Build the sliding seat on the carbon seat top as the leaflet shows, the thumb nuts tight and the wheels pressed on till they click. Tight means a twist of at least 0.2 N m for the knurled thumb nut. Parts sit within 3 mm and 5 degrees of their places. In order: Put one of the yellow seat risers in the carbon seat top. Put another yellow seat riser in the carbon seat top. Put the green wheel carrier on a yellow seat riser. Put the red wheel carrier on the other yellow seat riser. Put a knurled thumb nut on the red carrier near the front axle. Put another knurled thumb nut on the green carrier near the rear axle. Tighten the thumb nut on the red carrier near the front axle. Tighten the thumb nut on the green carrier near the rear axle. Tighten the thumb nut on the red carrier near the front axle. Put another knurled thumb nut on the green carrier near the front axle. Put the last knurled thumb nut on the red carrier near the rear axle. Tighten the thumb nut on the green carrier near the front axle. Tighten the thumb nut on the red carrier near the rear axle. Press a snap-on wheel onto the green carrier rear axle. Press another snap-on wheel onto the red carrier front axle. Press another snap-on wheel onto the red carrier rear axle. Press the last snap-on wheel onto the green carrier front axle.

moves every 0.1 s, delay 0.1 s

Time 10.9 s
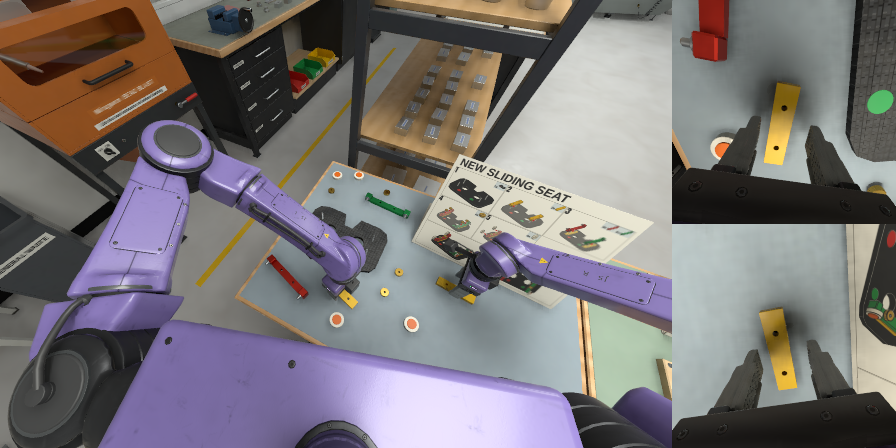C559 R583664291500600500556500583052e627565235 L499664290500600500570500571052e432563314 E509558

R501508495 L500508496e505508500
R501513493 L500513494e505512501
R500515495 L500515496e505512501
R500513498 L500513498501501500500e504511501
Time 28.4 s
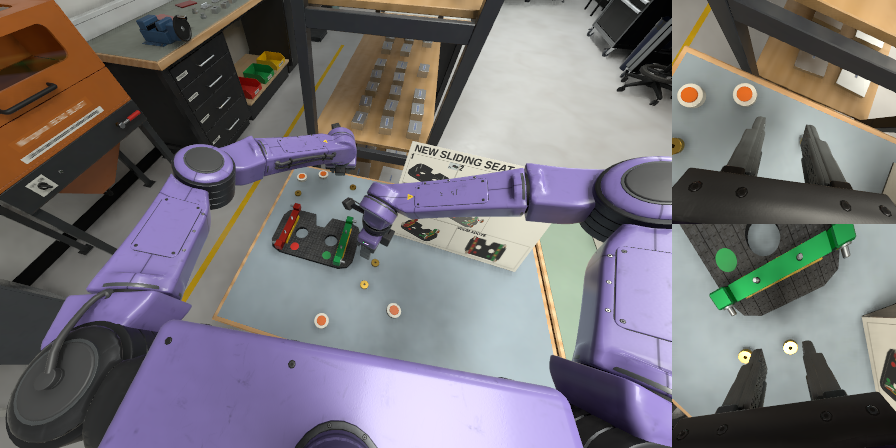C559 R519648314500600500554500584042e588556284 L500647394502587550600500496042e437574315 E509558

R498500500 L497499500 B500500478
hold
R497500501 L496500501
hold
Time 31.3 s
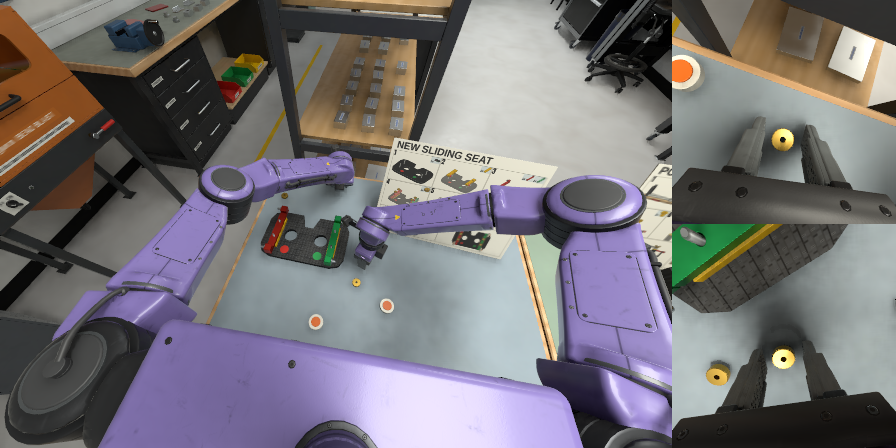C559 R519668314500600500554500584042e584567288 L500667393502587550600500496042e443585313 E509558

hold
hold
hold
R500500500500500500460 L500500500500500500460
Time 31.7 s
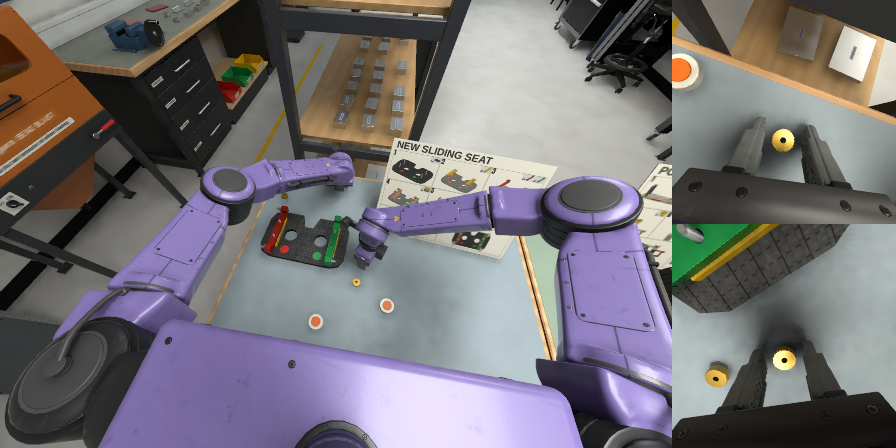C559 R519669314500600500554500584042e584568288 L499667393502587550600500497042e443585313 E509558

R500500500500500500460 L500499500500500500460
R500500500500500500472 L500499500500500500469
hold
R500495500 L500494500
R500487500 L500485500
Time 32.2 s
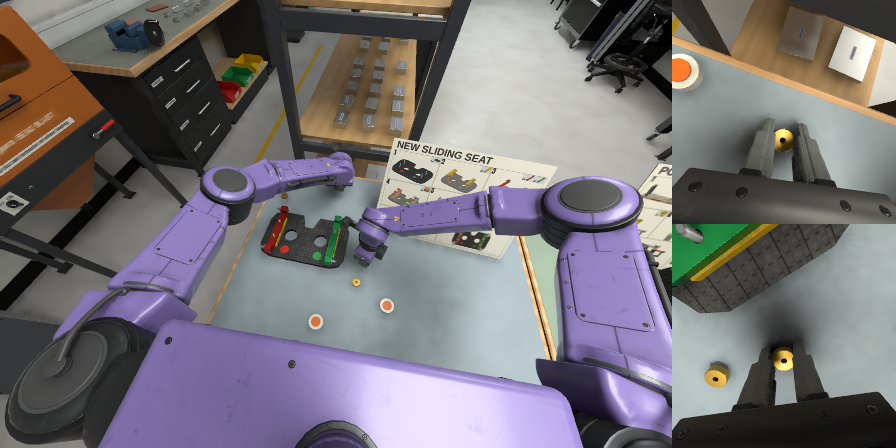C559 R519669314500600500554500584023e584568288 L499667393502587550600500496023e443585313 E509558

R500474500 L500470500
R500460500 L499455499500499499500e483475504
R497452503500492500500 L495450494497490494500
R490452507500479500500 L487457487492475486500
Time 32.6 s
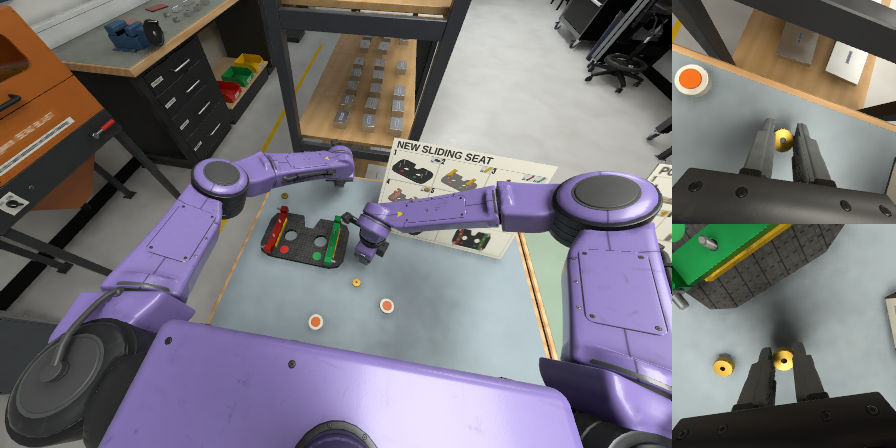C559 R519662314500600500554500584023e586564287 L499659393502587550600500497023e440580314 E509558

R483463513500464500500 L480472479487460478500
R477478519500451500500 L475486475484449472500e464487499
R473491523500443500500e483496506 L473496473483444470500e462492497
R472497525500439500500e469502511 L472500472482441471500e462495495
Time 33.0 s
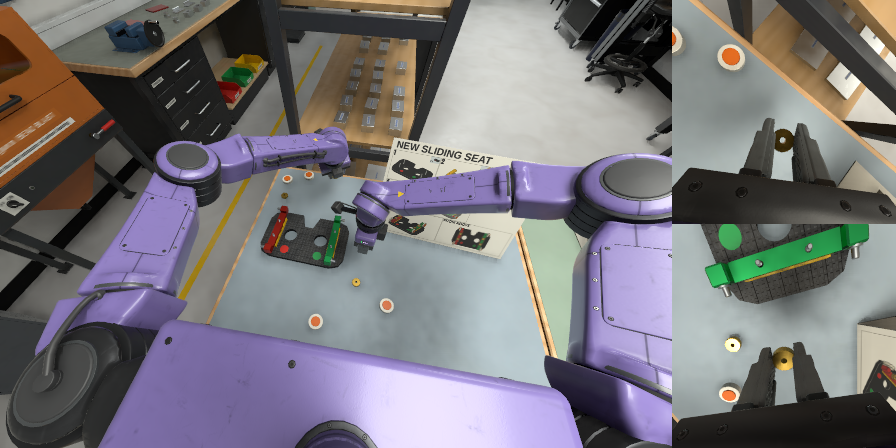C559 R514649319500600500515500599023e581556288 L493648387504592539588478541023e427572315 E509558

R472499525500438500500e477502507 L472501471480440474500e465494494
R472500524500438500500e466504510 L472501471479439477500e468494492
R472500523500438500500 L472501471477438479500e470495492
R471500523500438500500 L473501471476438481500e471494491
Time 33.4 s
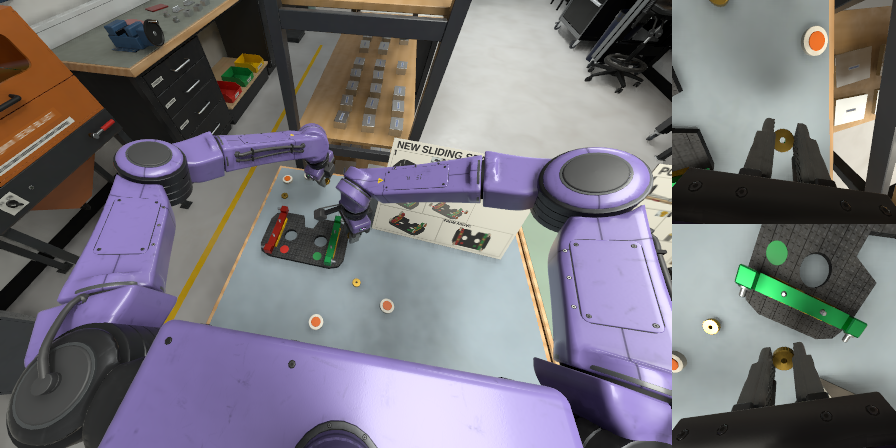C559 R506648326500600500455500589023e573557290 L485648379510596526542472586023e418570313 E509558

R474503522501443500500 L472501471475438484500e472493490
R478508519501452501500 L472500471475438487500e474492490
R485514513501465501500 L472501470473437490500e476493490
R492516507 L473500471472437493500e479492490
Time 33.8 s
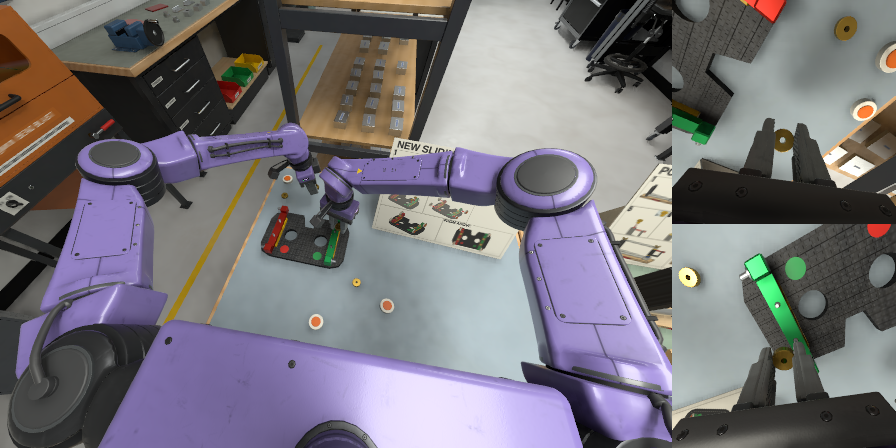C559 R497649333500600500410500543023e563560293 L476648370517598509471496596023e409568310 E509558

R497513503500491500500 L473500471471437496500e480494490
R499508501500497500500 L472499471470438498500
L472499470469438501500
L472499471468439504500
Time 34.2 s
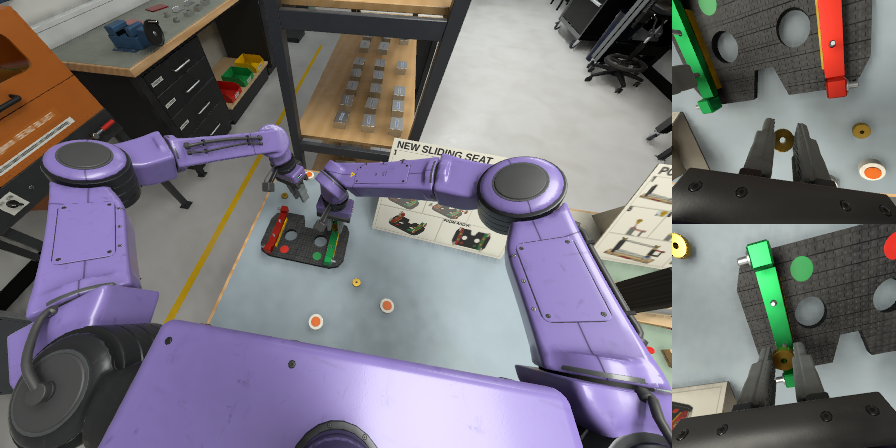C559 R495654335500600500403500526023e559564294 L465648359524597490413526541023e399564305 E509558

L472499471467440507500e487493491
L473499472466441509500
L475501473467445510500
L477505476471452509500
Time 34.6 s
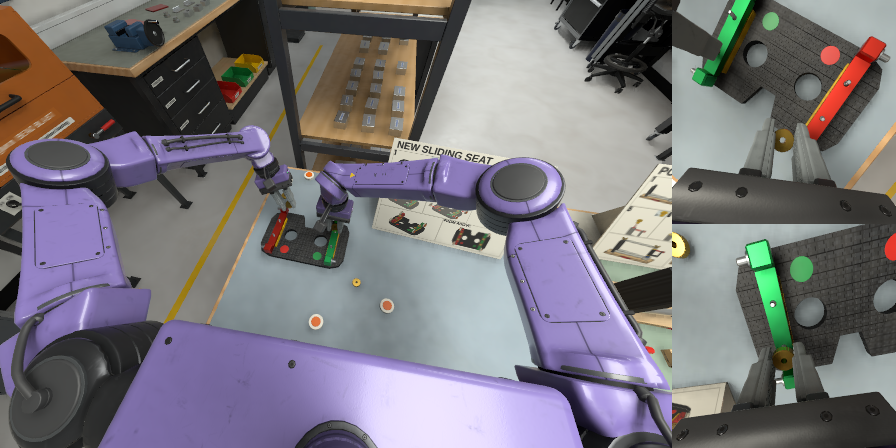C559 R495654335500600500403500526023e559564294 L457647351529593475406523476023e396562303 E509558

L483510482478464507500
L490514490486478505500
L495514495
hold
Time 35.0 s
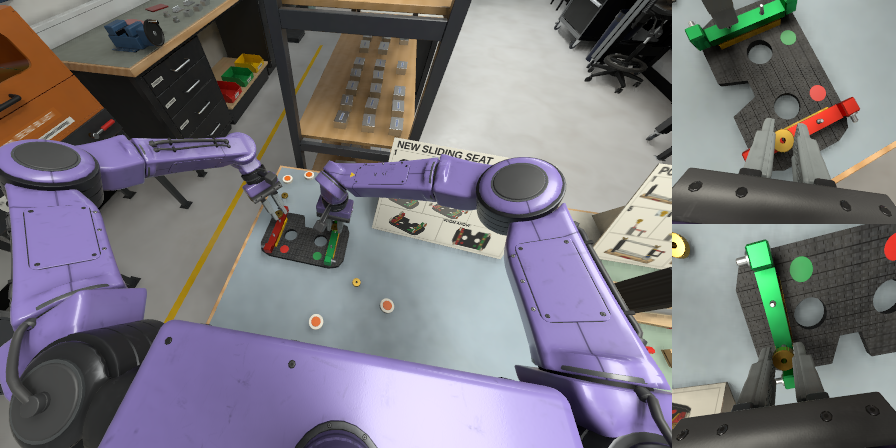C559 R495654335500600500403500526023e559564294 L451650345534587465426502433023e394561301 E509558

hold
hold
hold
R500502499 L500502500501500500500
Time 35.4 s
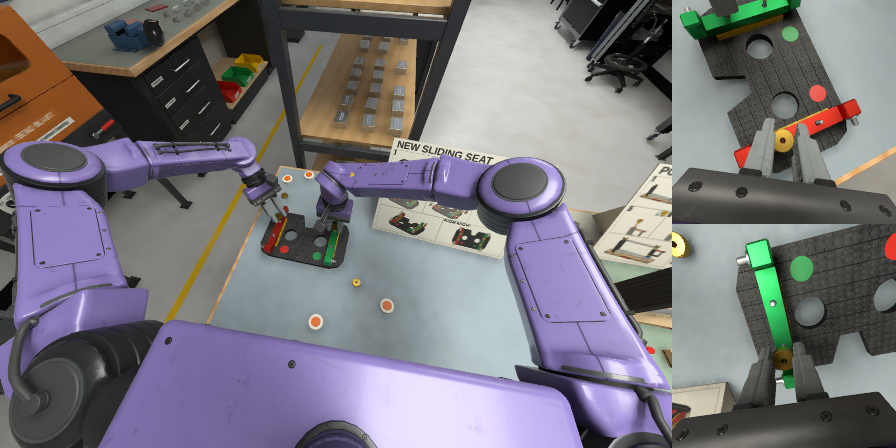C559 R495654335500600500403500526023e559564294 L450652344535587464428500430023e394562302 E509558

R500504500 L500504500e497506499
R500505500 L500505500e497504498
R500505500 L500505500500499500500
R499506499 L500506501
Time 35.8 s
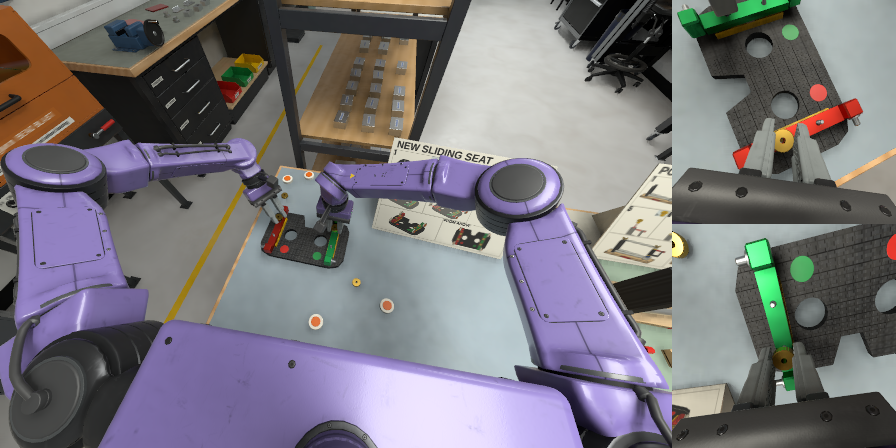C559 R495655335500600500403500526023e559565294 L450653344534587464428500431023e394563302 E509558

R500508499 L500508500
hold
hold
R500501500
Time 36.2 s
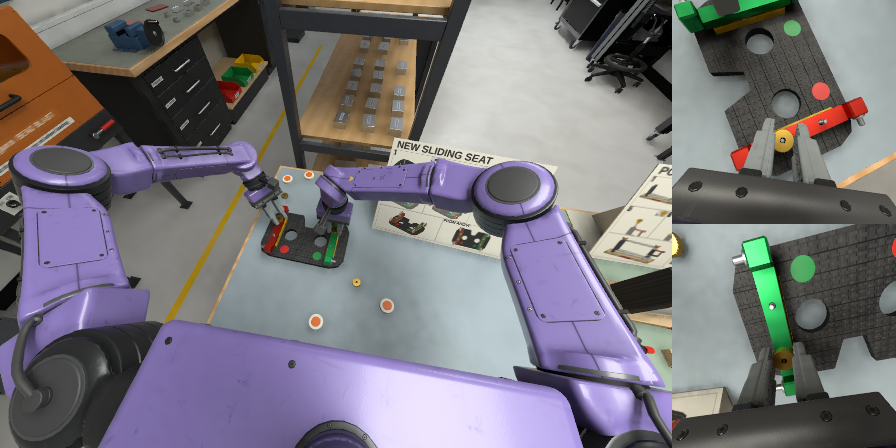C559 R495657335500600500403500526023e559566294 L450656344535587464429500430023e394564302 E509558

hold
hold
L500502500
L500504500
hold
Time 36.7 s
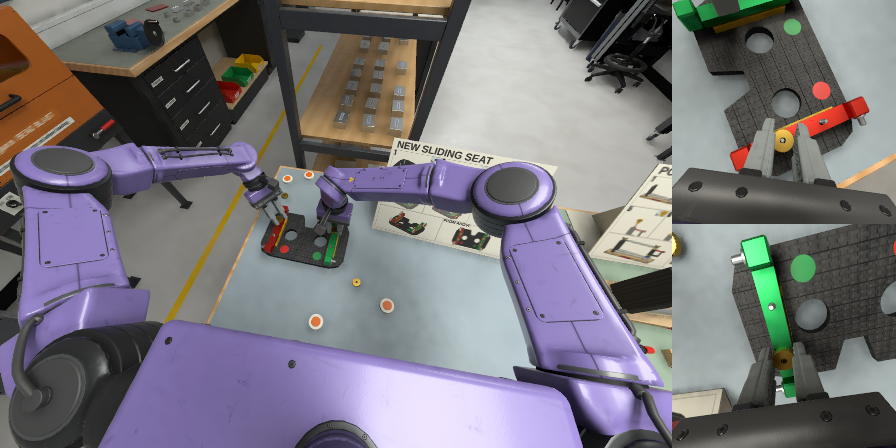C559 R495657335500600500403500526023e559566294 L450656344535587465429500430023e394564302 E509558

hold
hold
hold
L500500500500500500515
hold
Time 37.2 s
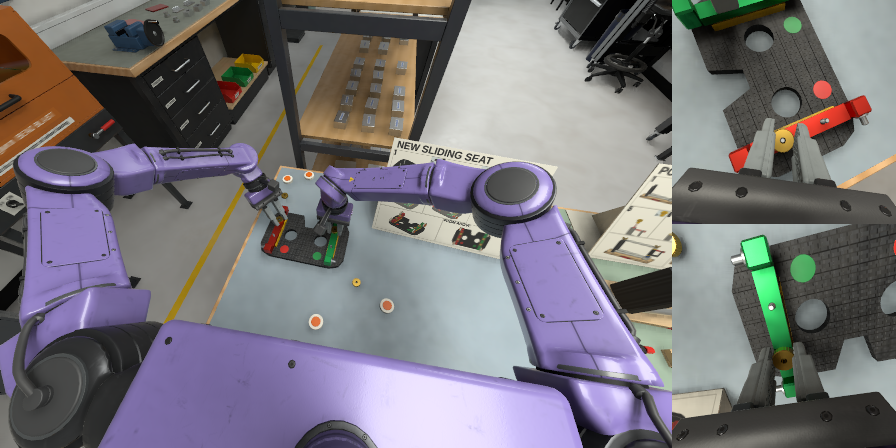C559 R495657335500600500403500526023e559566294 L450657344535587464429500430023e395565303 E509558

hold
hold
L500500500502500501500
L500501500504500504500
L499501501508500508500
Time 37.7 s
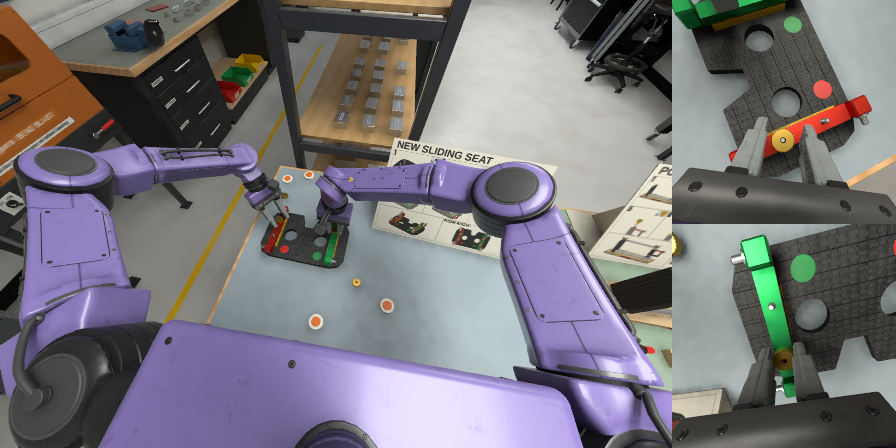C559 R495657335500600500403500526023e559566294 L450657344535587465429500430038e395565302 E509558

L499502501512500512500
L498502502516500516500
L498501503518500518500e506474498
L497501503519500518500
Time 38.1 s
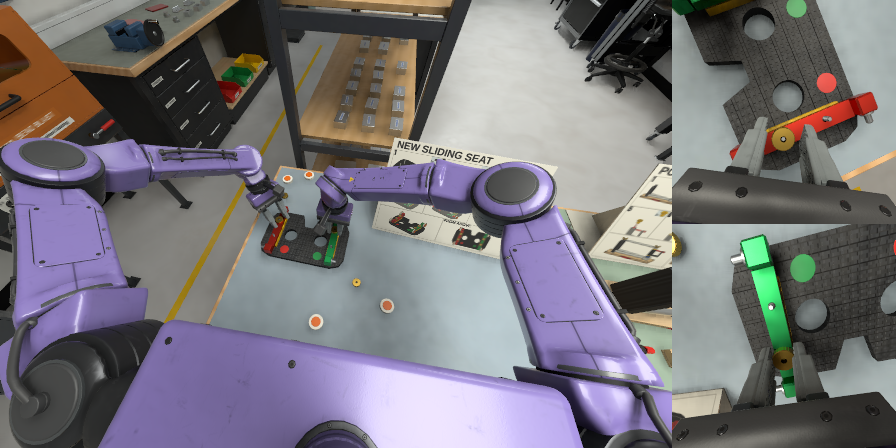C559 R495657335500600500403500526023e559566294 L450658345524594476429500430038e395560302 E509558

L497500503517500517500
L498500502514500514500
L499500501510500510500
L499500501506500506500
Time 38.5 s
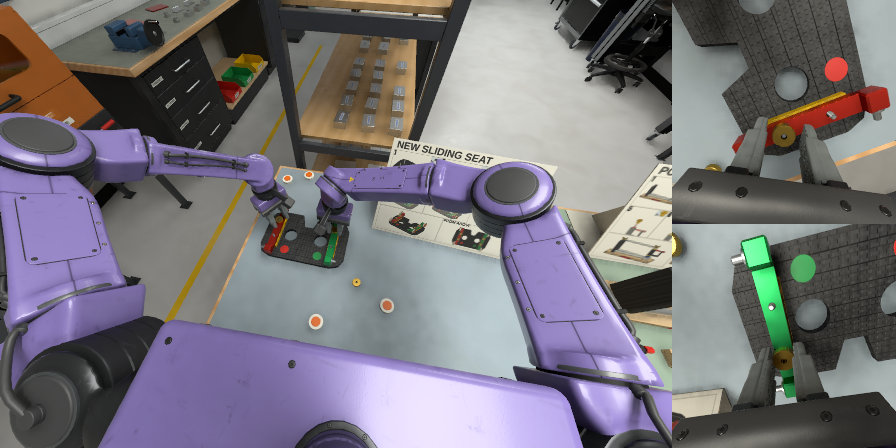C559 R495657335500600500403500526023e559566294 L449658346505600495429500430038e399551302 E509558

hold
hold
hold
hold
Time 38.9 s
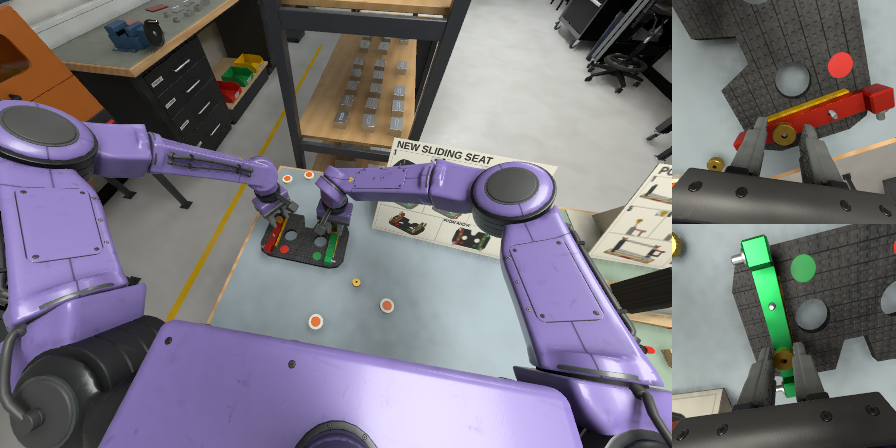C559 R495657335500600500403500526023e558566294 L449658346500600500429500430038e401549303 E509558

L500500499500500500462
hold
hold
L500500500
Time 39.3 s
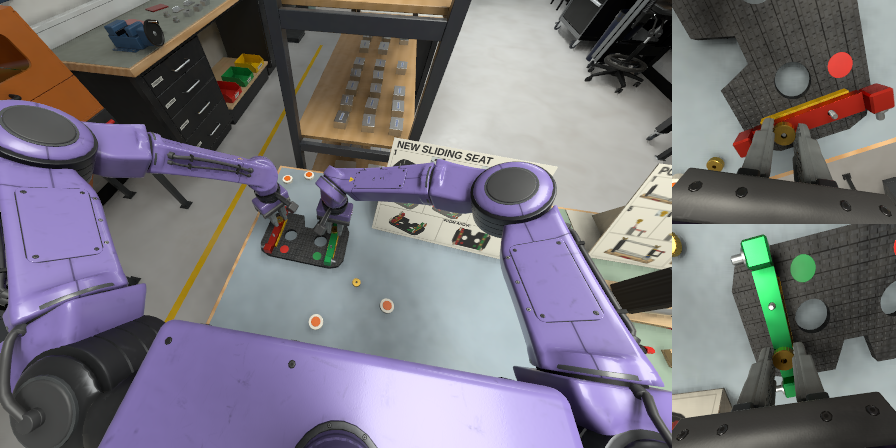C559 R495657335500600500403500526023e558566294 L448658346500600500429500430023e401549303 E509558

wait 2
R500502500
R500504500 L500501500
R500505500 L500502500
R500503500500503500500 L500502500500504500500
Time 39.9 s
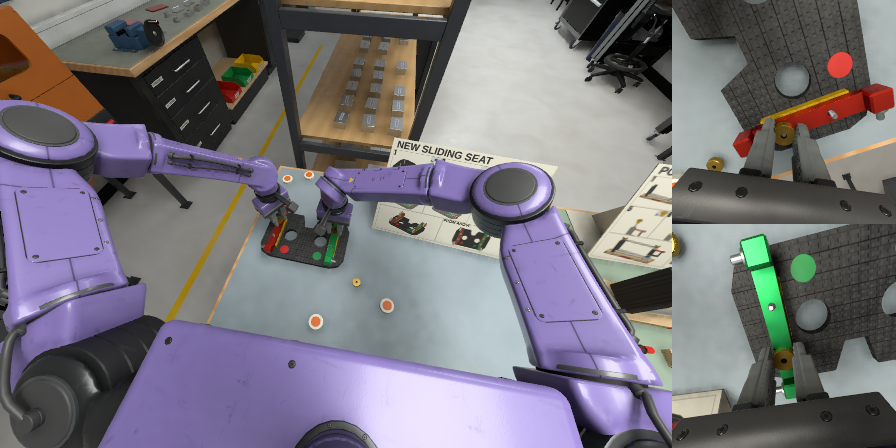C559 R495658335500600500403500526023e558567294 L449658346500600500429500430023e402549303 E509558

R500502500500523500500 L500502500500523500500e494509500
R500501500500545500500 L500502500500546500500
R500501500500562500500 L500502500500563500500e486518498
R500501500500569500500 L500502500500570500500
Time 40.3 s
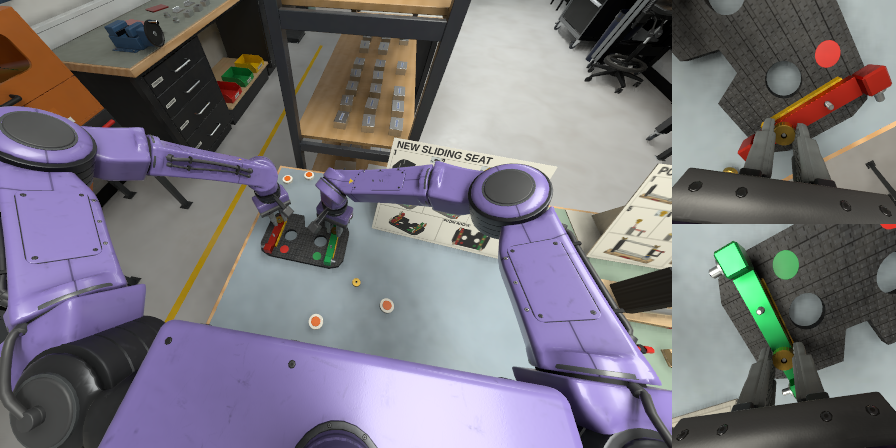C559 R495659335500600500415500553023e558567294 L449658346500600500411500454023e400551303 E509558

R500501500499572500500 L500502500500572501500e487518497
R500501500499573500500 L500502500500573501500
R500501500499573500500 L500502500500573500500
R500501500500573500500 L500502500500573500500e492514498
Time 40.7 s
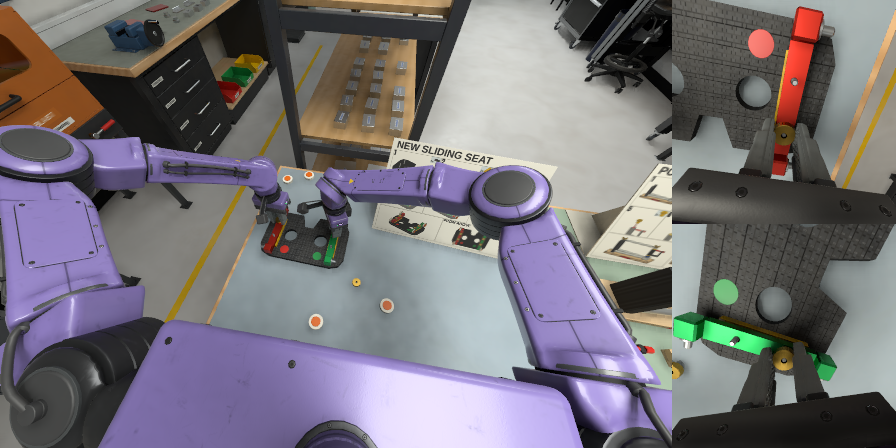C559 R495659335500600500481500598023e559568294 L449658346500600500406500534023e396556301 E509558

R500501500500572500500 L500502500500573500500e491514497
R500501499499572500500 L500502500500573501500
R500501499499572500500 L500502500500573501500e492514497
R500501499499573500500 L500502500500573501500
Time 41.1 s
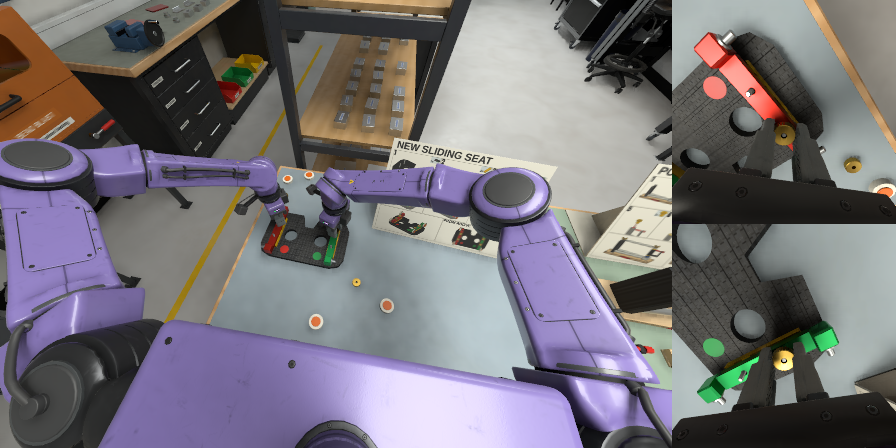C559 R495659335500600500560500580023e559569294 L449659346500600500461500592023e393560301 E509558

R500500499499573500500 L500502500500573500500
R500500499499573500500 L500502500500573500500e494512497
R500500499499572500500 L500502500500573500500
R500500500500572500500 L500502500500573500500
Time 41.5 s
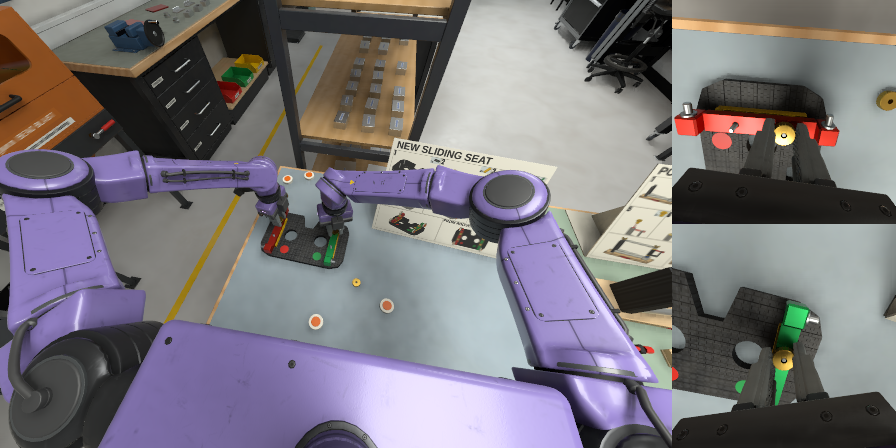C559 R495659335500600500600500509023e560570294 L449659346500600500542500591023e391564300 E509558

R500500500500572500500 L500502500500573500500e496511498
R500500500500572500500e502503500 L500502500500573500500
R500500500499573500500 L500502500500573500500
R499500500499573500500 L500502500500573500500
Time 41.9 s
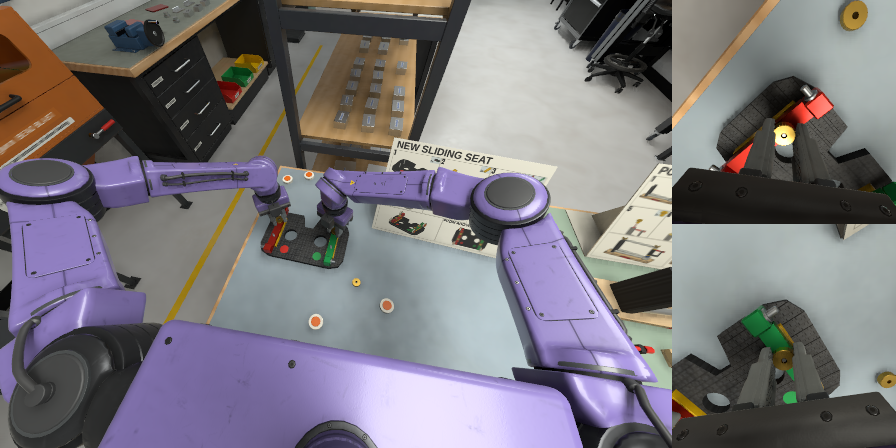C559 R495659335500600500574500433023e561572294 L449659346500600500595500530023e389567299 E509558

R499500500499573500500 L500502500500573500500e498509499
R499500500500572500500 L500502500500574500500
R499500500500572500500 L500502500500574500500
R499500500500568500500 L500502500500570500500e498508499
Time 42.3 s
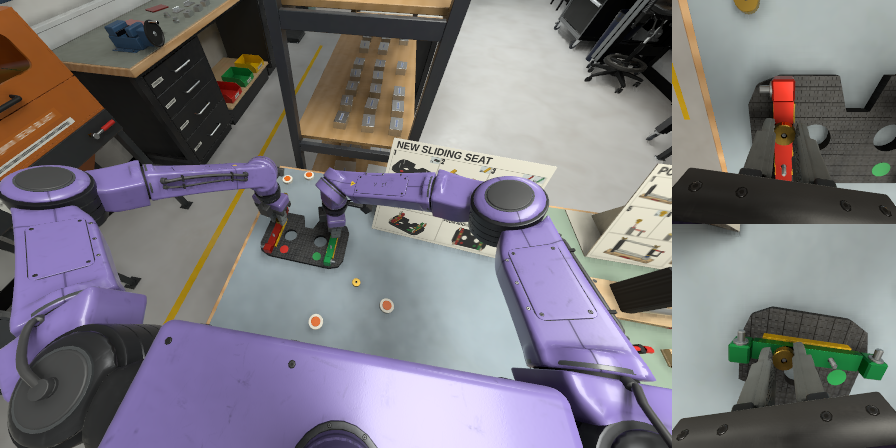C559 R495659335500600500500500400023e561573294 L448659346500600500586500450023e388570298 E509558

R499500500500549500500 L500502500500550500500
R499500500500527501500
hold
L500502500500503500500
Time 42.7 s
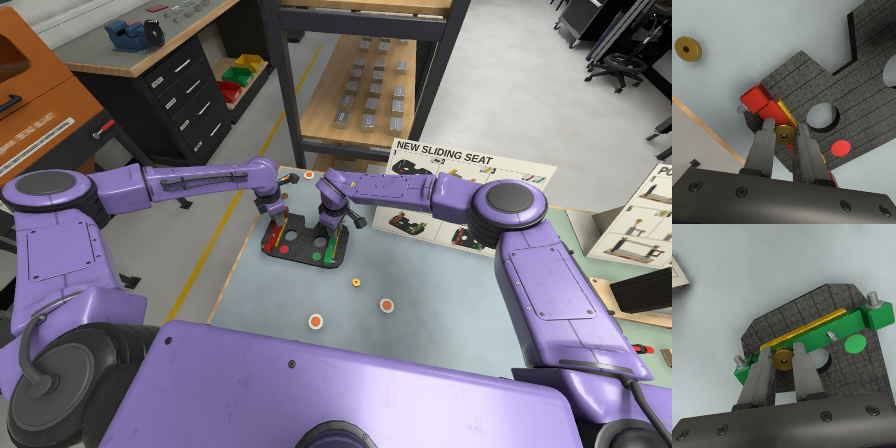C559 R495659335500600500450500413023e562575294 L448659346500600500549500413023e388572298 E509558

hold
hold
R499500501499500500511 L500502500500501500511
hold
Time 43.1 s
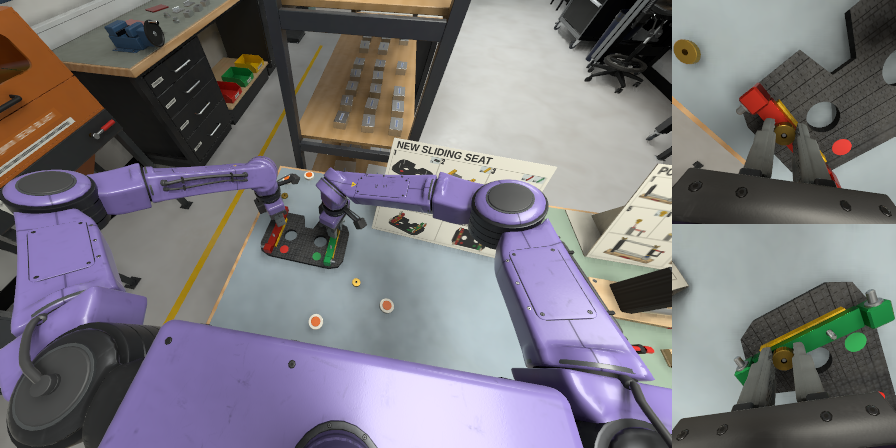C559 R495659335500600500449500414023e562575294 L448659346500600500548500412023e388572298 E509558

L500501500
hold
R501500499501488500500 L500499499500487500500
R501500499501466500500 L500499499500465500500e500498500
